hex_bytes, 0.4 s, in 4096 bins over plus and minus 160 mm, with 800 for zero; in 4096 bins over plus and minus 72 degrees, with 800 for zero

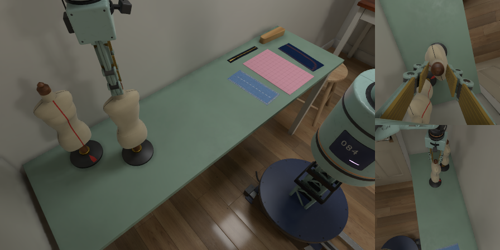R -209 465 512, 0 100 0, 26 0 -97, 45. Camera 858, 0 80 61, 100 0 0

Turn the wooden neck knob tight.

800800800801801405BE3
